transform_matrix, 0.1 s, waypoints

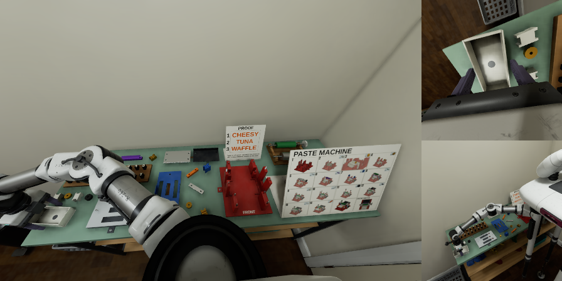R 466 628 33, 1 0 -100, 99 -12 1, 78. Base. Camera 249 -6 651, 68 -5 -73, -8 -100 0
matrix: 0.122 0.993 0.006 0.466 0.993 -0.122 0.004 0.628 0.005 0.005 -1.000 0.033; gripper: 0.078
base: 0.000 0.000 0.000

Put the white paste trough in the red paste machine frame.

matrix: 0.122 0.992 0.006 0.466 0.992 -0.122 0.004 0.628 0.005 0.005 -1.000 0.034; gripper: 0.056
